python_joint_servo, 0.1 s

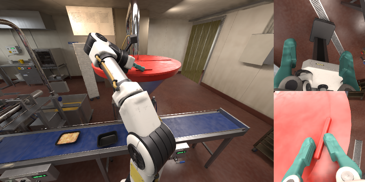R joints -5 -11 -18 70 110 -108 65, 233 -416 1668, -29 -83 -48, -94 33 -1, 14. L joints 41 37 79 58 141 -109 -159, 485 179 1448, 0 0 -100, 0 -100 0, 72. Torso joints 853. Camera -6 -72 1781, 52 -70 -49, -80 -60 0
right.servo_j([-0.095, -0.186, -0.318, 1.224, 1.913, -1.880, 1.141])
right.gripper.move(0.014)
left.servo_j([0.715, 0.645, 1.382, 1.021, 2.469, -1.899, -2.771])
left.gripper.move(0.072)
torso.move(0.853)

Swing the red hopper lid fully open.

right.servo_j([-0.090, -0.143, -0.335, 1.134, 1.929, -1.889, 1.070])
right.gripper.move(0.000)
left.servo_j([0.712, 0.646, 1.380, 1.017, 2.467, -1.900, -2.772])
